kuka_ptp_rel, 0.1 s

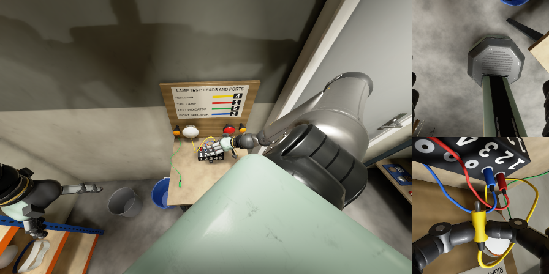R joints 14 91 -80 117 22 -15 -8, 416 -421 959, 71 17 -68, -10 99 14, 8, tips 0 -14 128, 23 77 145, 0 11 130, -23 77 145. L joints 119 39 -114 121 -74 16 -100, 451 179 1184, 0 0 -100, 0 -100 0, 126, tips 0 76 145, 23 -74 147, 0 -74 147, -23 -74 147. Torso joints 915. Base. Head -43 52. Camera 109 -53 1635, 45 -43 -79, -69 -73 0

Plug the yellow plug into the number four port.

R: PTP_REL {A1 -1.16, A2 -2.17, A3 -0.89, A4 -3.28, A5 4.63, A6 3.11, A7 -3.30}
R: GRIP(0.0)
R: SET_thumb({thumb_x 0.0, thumb_y -0.9, thumb_z 0.6})
R: SET_middle({middle_x 0.0, middle_y 1.0, middle_z 1.1})
